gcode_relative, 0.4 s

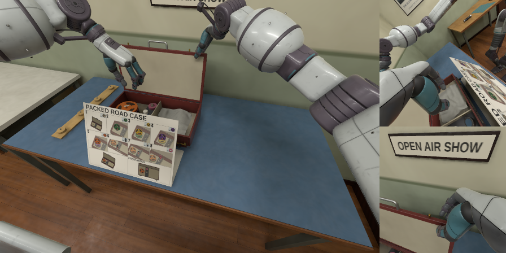R 939 171 360, 1 49 -87, 100 -1 0, 29, tips 22 34 153, 30 83 154, 6 83 154. L 637 386 336, 8 1 -100, 1 100 1, 29, tips 22 -33 153, 30 -83 155, 6 -83 154. Base. Head 15 48. Camera 184 20 660, 65 17 -74, 25 -97 0

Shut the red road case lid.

T1 G91 G1 X-0.9 Y0.0 Z-8.5 A0.0 B0.0 C0.0 S28.8
T2 G91 G1 X0.0 Y0.0 Z0.0 A0.0 B0.0 C0.0 S28.8
